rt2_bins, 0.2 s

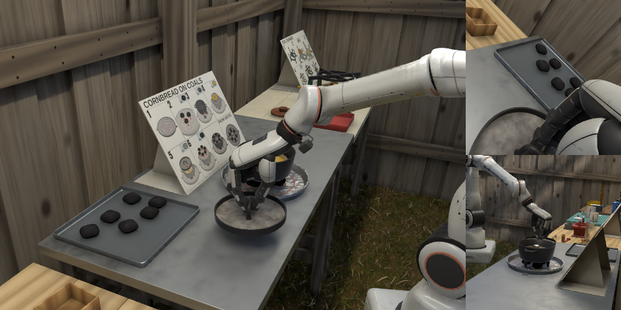R 468 -219 82, 0 0 -100, 100 -6 0, 0, tips 22 57 176, 33 76 178, 9 74 178, -15 61 79, -31 60 72. Base. Camera 428 708 638, 8 -90 -42, -99 -10 2

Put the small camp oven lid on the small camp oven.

0 128 128 128 128 128 128 255 128 128 128 128 128 128 128 128 128 128 128 128 128 128 128 128 128 128
